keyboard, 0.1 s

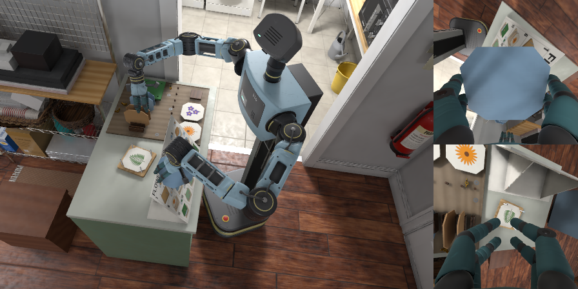R -247 1034 877, 10 94 -33, 7 -34 -94, 15, tips 19 -16 131, 19 15 131, -19 16 131, -19 -16 131. L -69 990 539, -8 97 21, -89 2 -45, 112, tips 19 72 128, 19 -74 127, -19 -73 127, -19 72 127. Base. Camera 2142, 8 83 56, 100 -9 0

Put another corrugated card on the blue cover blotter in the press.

R> a10 f17 w15 i3 e2 j1 L> d2 r1 s8 k2 l1
